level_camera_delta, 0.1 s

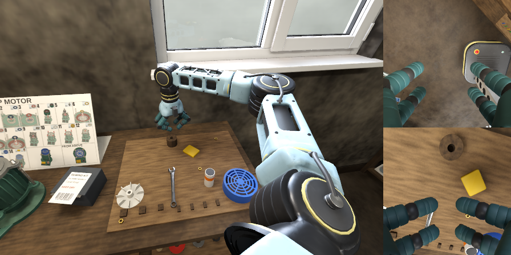R -73 410 525, 1 100 2, 91 -1 41, 17, tips 18 -17 109, 19 17 109, -19 17 109, -19 -17 109. L -450 332 -227, 0 100 0, 65 0 76, 56, tips 19 36 131, 19 -36 131, -19 -37 131, -19 36 131. Base. Head -49 37. Camera 573, 0 61 79, 100 0 0

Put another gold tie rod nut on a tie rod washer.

R552528528499441500499i500500500m500500500r500500500 L500500500500500500499t500500500i500500500m500500500r500500500 B500500500 E500500
